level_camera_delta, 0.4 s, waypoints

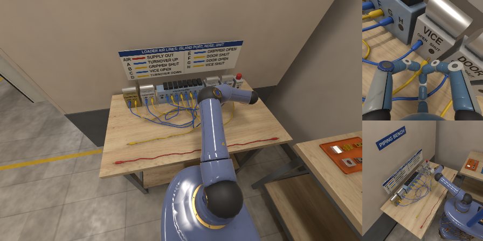R 258 637 724, -45 54 71, 87 11 47, 8, tips 0 -14 133, 6 4 128, -12 7 133. Base. Head -12 52. Camera 709, 0 79 62, 100 0 0

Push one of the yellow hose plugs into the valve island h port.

R495514511491492502493t500515490i490495494m519488484 B500500500
